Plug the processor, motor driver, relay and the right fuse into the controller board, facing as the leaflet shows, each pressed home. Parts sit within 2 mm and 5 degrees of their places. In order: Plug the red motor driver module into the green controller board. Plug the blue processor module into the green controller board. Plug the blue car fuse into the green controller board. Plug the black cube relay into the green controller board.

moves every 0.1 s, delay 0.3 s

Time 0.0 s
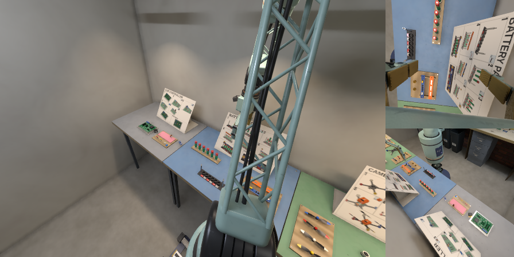C538 R576638423500600500565500576176e552460354

hold
B504500500
B514500500
B528500500
B541500500
B550500500
B554500500
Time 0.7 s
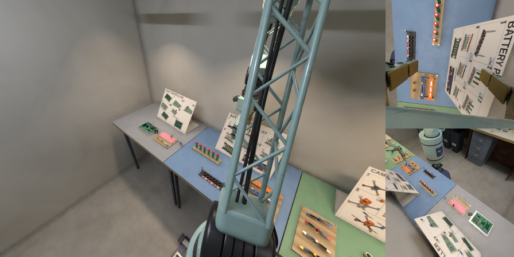C538 R576638423500600501565500576176e552460354

B554499500
B551499500
B543500500
B531500500
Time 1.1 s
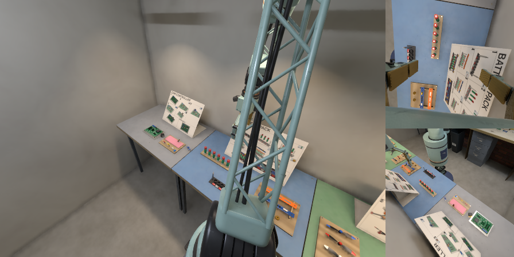C538 R576638423500600500565500576176e552460354

B518500500
hold
hold
hold
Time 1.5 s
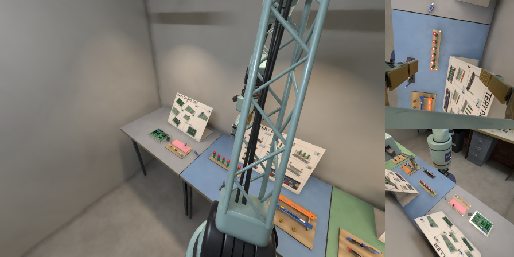C538 R576638423501600500565500576176e552460354

hold
hold
hold
R493504502500499499460
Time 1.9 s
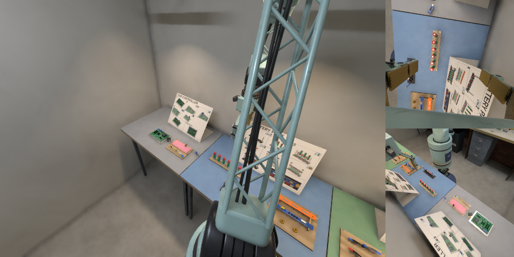C538 R576638423500600500565500576176e552460354

R485508505501498497460
R476512509501496494460
R469515510502494492460
R463518513504493492460
R459519514506492493460
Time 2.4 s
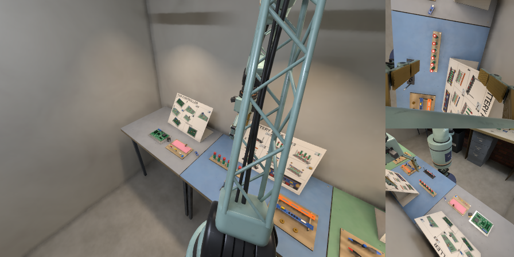C538 R572640425503600501563497578156e548461357

R458520514507492495460
R458521514508493498460
R459521514508494501460
R460520513507495503460
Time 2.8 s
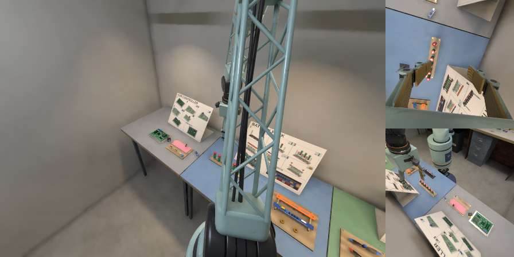C538 R555648431515599508553485584099e534464365

R462518512506496505469
R465518511505496507500
R466517511505496508500
R463520513505497510500
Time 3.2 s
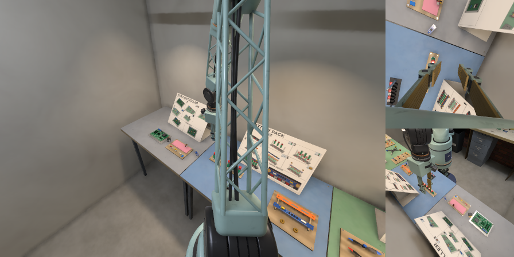C538 R537657437514597519546477586041e524469372

R464520512504498511500
R473515509503498509500
R481510505501498507500
R485508504500499507500
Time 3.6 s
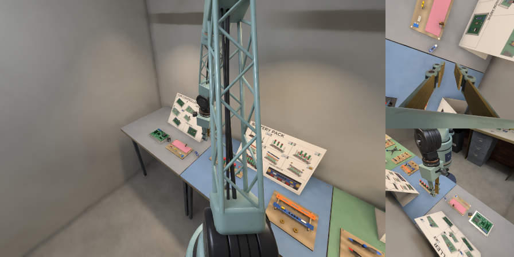C538 R521665443503597525545476586032e520474379

R485509505500499507500
R484509505499499507500
R475513509499499509500
R467519512498499511500
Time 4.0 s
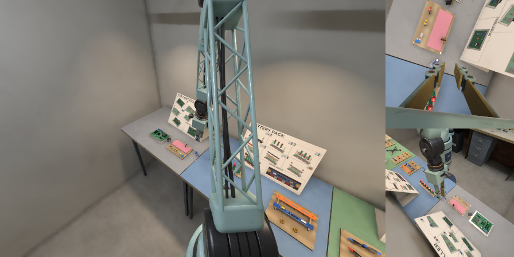C538 R511670445494596527545479587032e519478383

R468523512496499511500
R475522509496499511500
R484521507496499509500
R490520506496500507500
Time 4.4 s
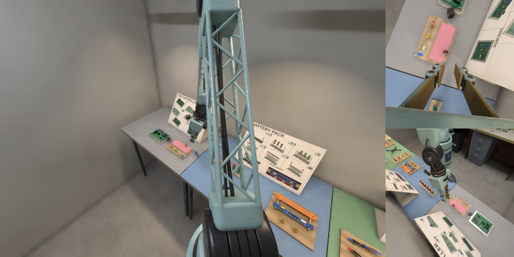C538 R499677449481595524546487588032e518486391

R494516503497501505500
R497511503
R499505502500500502500
hold
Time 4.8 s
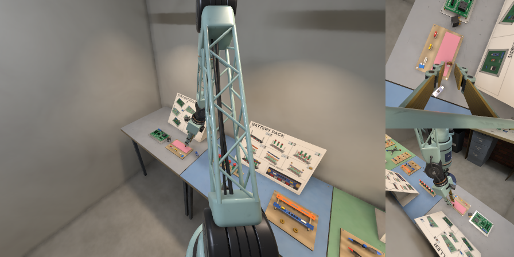C538 R492686451471594517547499588032e519496400

R500500500
hold
hold
R500506501
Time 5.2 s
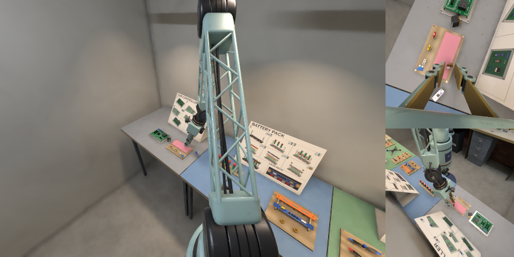C538 R492688452469594516547500588032e520497401

R500512501501500501500
R499513501
R500508500
R500504501
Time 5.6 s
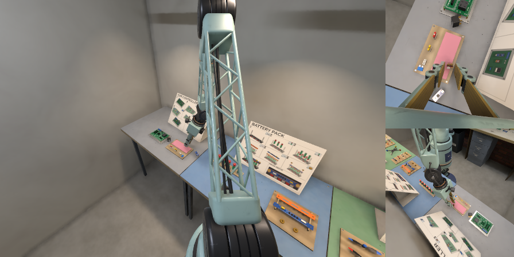C538 R492690452469594517547500588032e520500403

hold
R500501500500500500468
hold
hold
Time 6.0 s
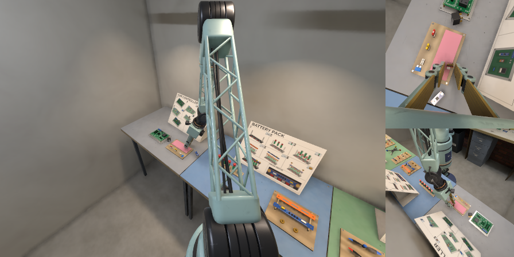C538 R491693452468593517547500588032e520502405

R500501501
hold
hold
hold
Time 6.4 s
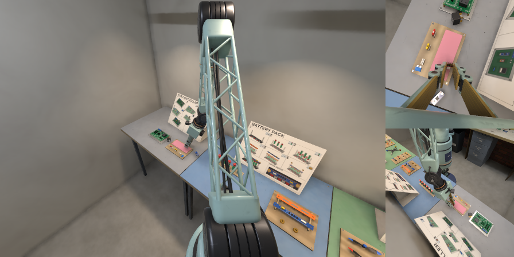C538 R491693452468593517547500588020e520502405

hold
R499494501501499498500
R498488501502497496500
R494484499503493493500
R490484500504491490500
R486485500505488487500
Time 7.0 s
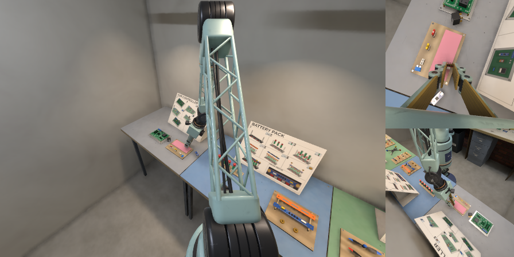C538 R491692452469593518546499589020e519499403

R482484500507486485500
R477487500507485484500
R474489500507484483500
R473494501507484483500
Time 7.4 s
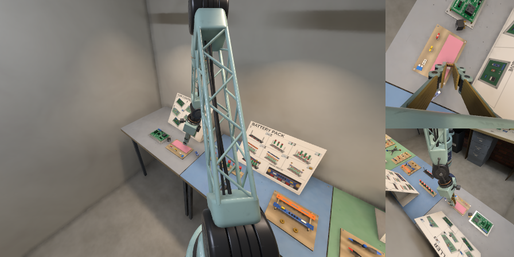C538 R486685452480596520530486595020e506492395

R472496501508484483500
R471497502508484483500
R470499502508483483500
R469500502508483483500
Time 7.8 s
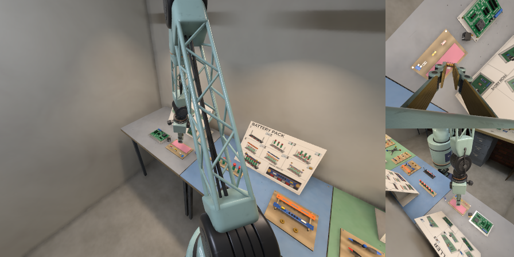C538 R476681452498596528501472596020e487490389

R469501502508484484500
R469500501509484484500
R468501501510484484500
R468501501510484483500
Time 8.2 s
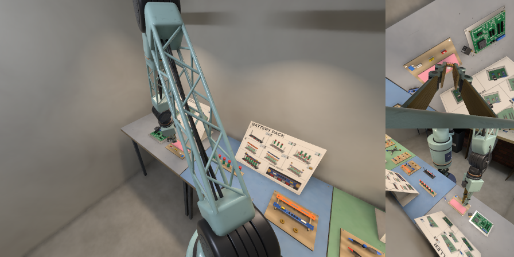C538 R462680453513591540468466588020e467493384

R468501502510484483500
R468501501511484484500
R467501501512484484500
R467504501512484484500
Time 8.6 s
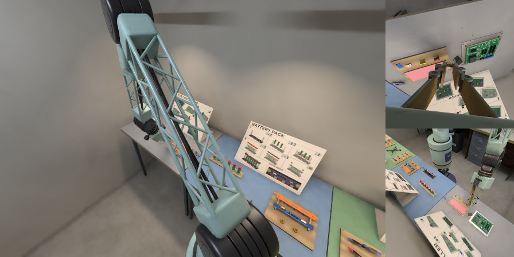C538 R449681454523580556440467573020e447502379

R467507502512484484500
R469512502512485484500
R471517501513485484500
R475521501512486485500
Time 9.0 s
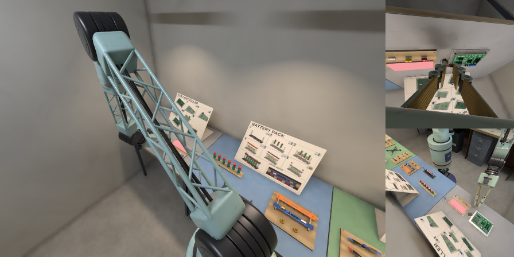C538 R434682454525564573417475550020e428515374

R480523500511488486500
R486523500510490489500
R490521500509491491500
R495516501505494494500
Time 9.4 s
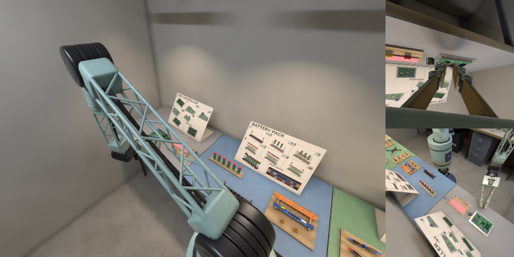C538 R422689455522545586405491529020e412536373

R498512500502497497500
R501507500
hold
hold
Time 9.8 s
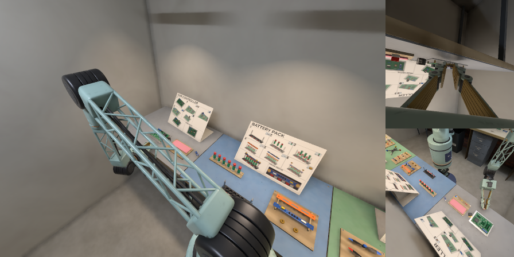C538 R418697455517533593402500518020e406551375

hold
R500500500500500500513
hold
hold
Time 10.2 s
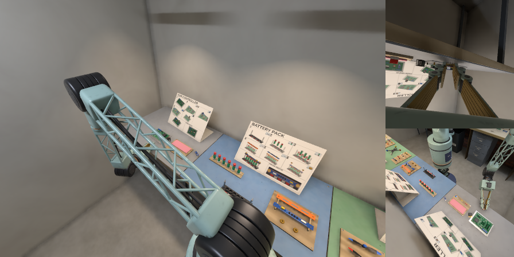C538 R418698455517534593402500518020e406551375

hold
hold
hold
hold
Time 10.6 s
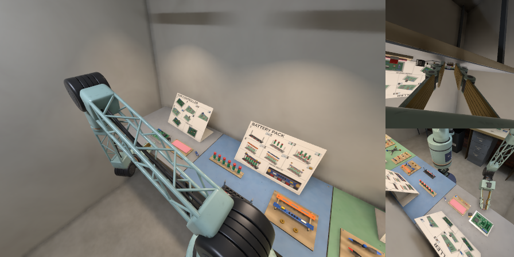C538 R418698455517534593402500518033e406552375

R500496501500502500500
R501492501500505500500
R501492501499510501500
R500494501498514501500
R500495500496517503500
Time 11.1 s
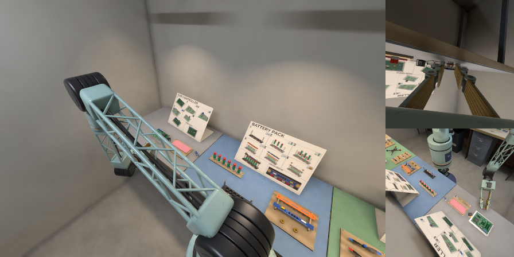C538 R418697455519533592402500520033e406550374

R501495500495520505500
R501495500493521508500
R500495500492521510493
R501494500491521512500
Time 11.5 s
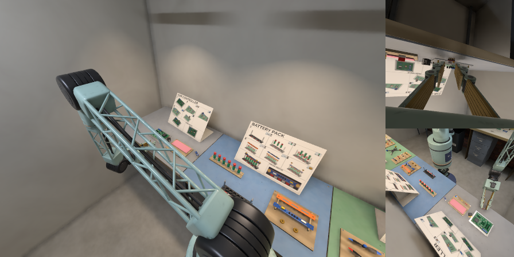C538 R419694456537538585409498541033e405546370

R500496500491520514500
R500495501491518515500
R501496501490517516500
R501496501490517517500
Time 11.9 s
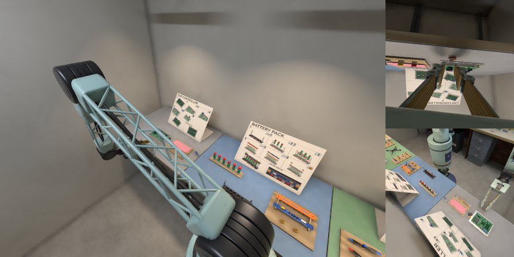C538 R419692455554554565427491568026e410537371

R502496501490517517500
R501495502490516517500
R502496502491516518500
R502497503491516519500
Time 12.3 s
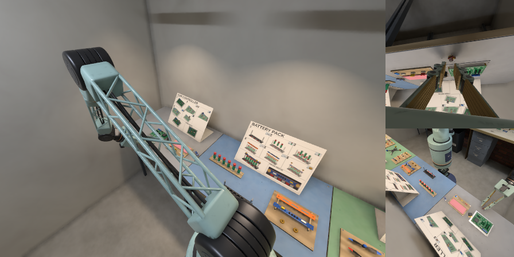C538 R419690455553573542451487586026e421528377

R502498503492515520500
R502500504492515520500
R503502503492516519500
R503504504493516518500
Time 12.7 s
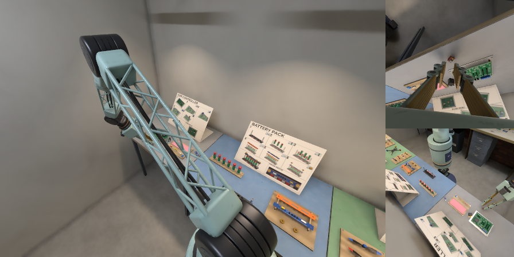C538 R418689456539590521476488596026e435520384

R502504502494515518500
R502503501496513516500
R503504502497511513500
R503505502497508509500
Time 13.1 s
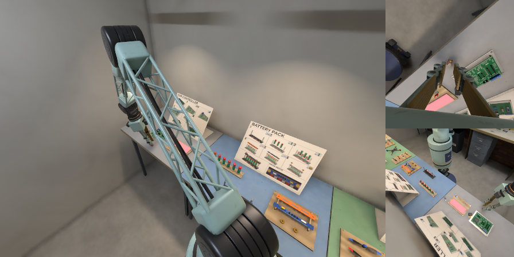C538 R418690458517598506502494600026e448516391

R503506503498504505500
R502505501
R501502500
hold
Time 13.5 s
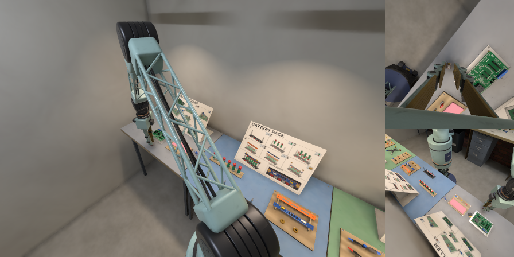C538 R419691459501600501517499598026e455515395

hold
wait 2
R501500499
hold
hold
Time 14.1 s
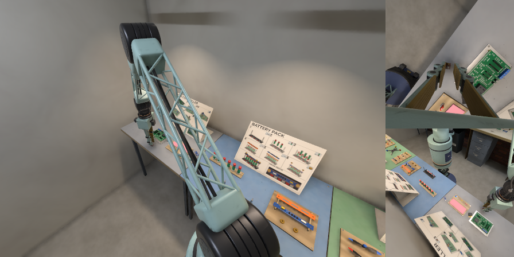C538 R419692460500600500518500598026e456515395

hold
R500506498500501500500
R499511496
R499512497
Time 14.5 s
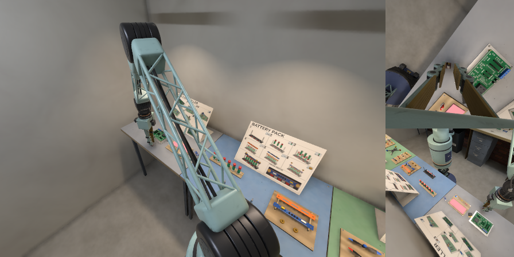C538 R419692459500600500518500598026e456515395

R500507499
R500503500
R500501500
hold
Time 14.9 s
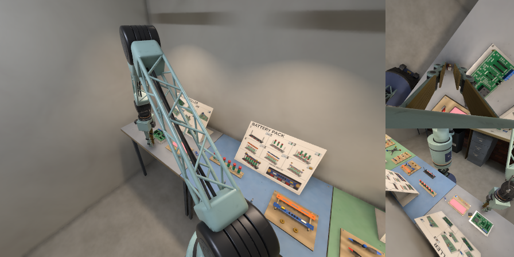C538 R419696458500600500519500598026e454518396

R500500500500500500474
hold
hold
hold
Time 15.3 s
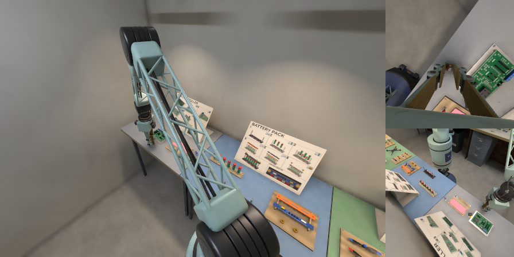C538 R419697458500600500518500598026e454518397

hold
hold
hold
hold
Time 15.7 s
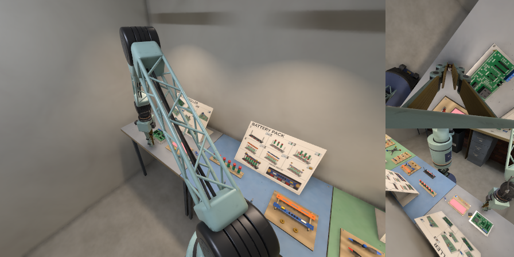C538 R419697458500600500518500598015e454518397

R500494500500498500500
R501487501500494500500
R502484505500489500500
R503486510500485499500
R504490518500481499500
R506493525501478499500
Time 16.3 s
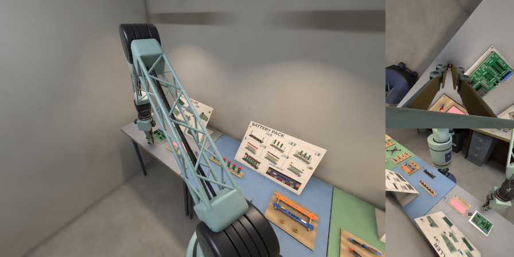C538 R419692459500600501509499600015e456515395

R507496529501477499500
R508498530502476499500
R508498531502475499500
R508497531502476498500
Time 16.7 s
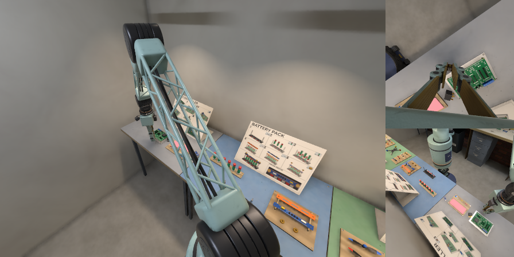C538 R422688469501600501477500597015e458517398

R507498529503477498500
R507499526503479498500
R506500522502482498500
R504502518501485498500
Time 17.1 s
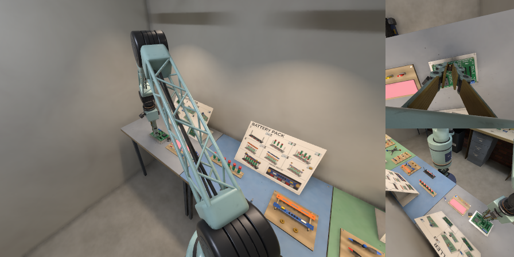C538 R425687482503600503442499582015e461522403

R502506510501490499500
R501508503501495500500
R500506500501498500500
hold
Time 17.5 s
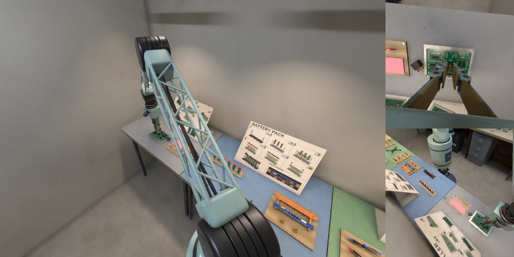C538 R427688490504600504425501566015e462527406

hold
hold
hold
R500502499
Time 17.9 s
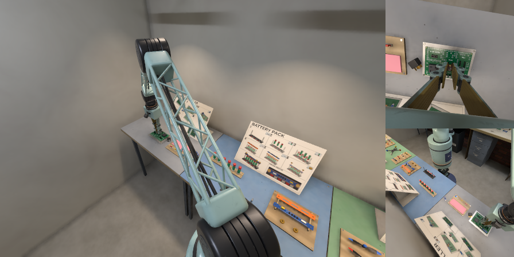C538 R427690490504600505424500565015e462527406

R500503499
R500504500
R500504499
R499503498
R499504498498500501500
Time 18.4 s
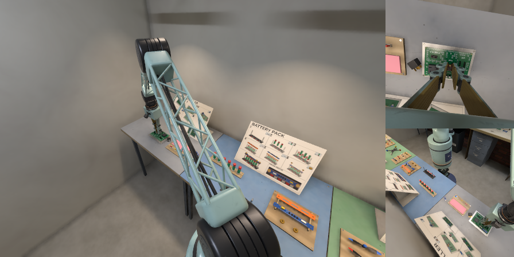C538 R427691490504600505424499565015e462528406

R500505499497500503500
R501506500496500503500
R501508500497500503500
R501511500
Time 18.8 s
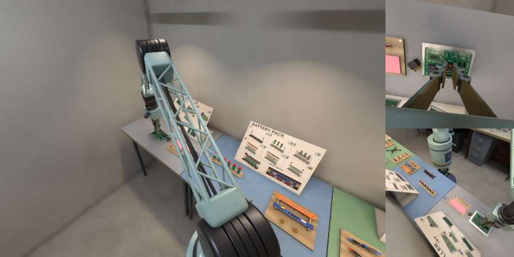C538 R427691490503600503424500565015e463529407

R501513500
R500513499
R500513499
hold
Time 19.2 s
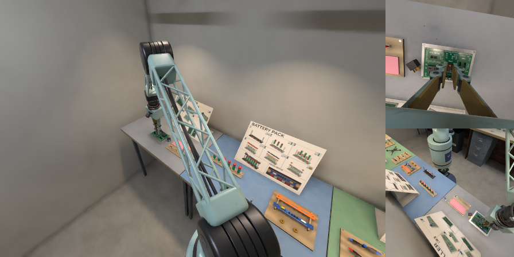C538 R427692491500600501424499565015e464530409

hold
R500506499
R500501499
R500499499
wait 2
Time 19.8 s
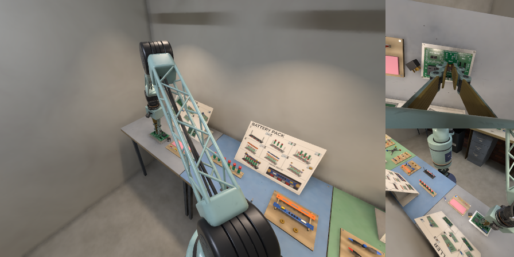C538 R427692490500600501424499565015e464530409

R500500500500500500500
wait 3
R500500500500500500510
R500500500500500500508
hold
hold
R501497499500501500500
R502489498500503500500
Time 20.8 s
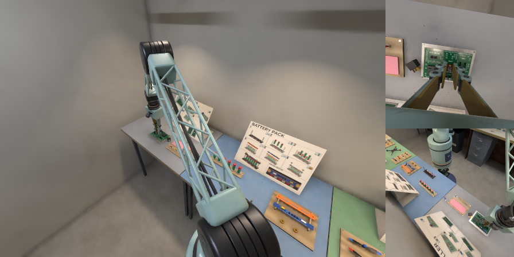C538 R427692490499600501424499565025e464530409

R507483495501506500500
R515484490501511500500
R523488485500516500505
R529493481499520500500
